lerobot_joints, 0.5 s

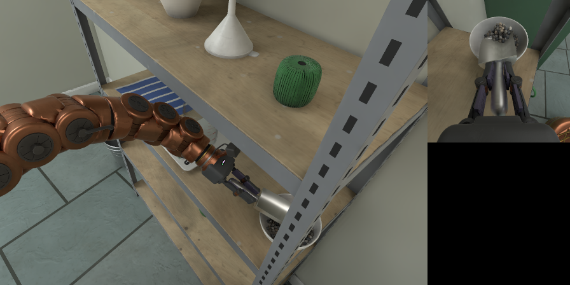R joints 43 16 -5 17 117 -21 109, 426 -612 99, -34 -82 -47, -92 38 0, 18. Torso joints 478. Camera 56 -535 665, 69 5 -73, 10 -99 4
{"j1.pos": 43.3, "j2.pos": 16.0, "j3.pos": -5.2, "j4.pos": 17.3, "j5.pos": 117.4, "j6.pos": -21.2, "j7.pos": 108.6, "grip.pos": 19, "t1.pos": 477.8}

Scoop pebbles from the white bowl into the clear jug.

{"j1.pos": 46.8, "j2.pos": 16.2, "j3.pos": -12.4, "j4.pos": 19.4, "j5.pos": 111.2, "j6.pos": -21.5, "j7.pos": 119.9, "grip.pos": 0, "t1.pos": 477.8}
